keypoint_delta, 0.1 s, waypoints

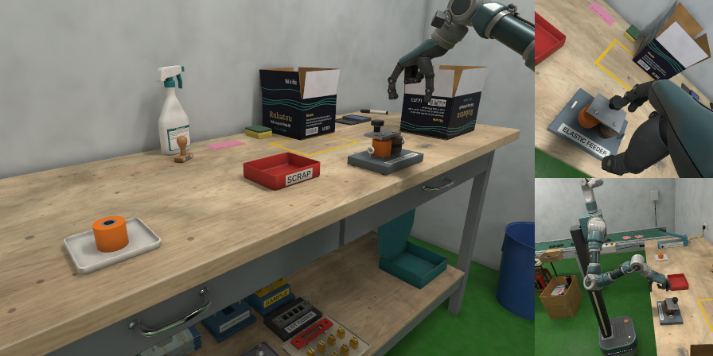R 361 119 916, 0 100 -1, -66 0 75, 75, tips 15 1 124, 24 92 126, 6 91 125, -10 40 66, -21 39 60. Base. Camera 317, -1 35 94, 100 2 0

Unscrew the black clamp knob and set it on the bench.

R470491535484500505517500498t500506500i500498500m500498500r500500499l500501500 B500500500
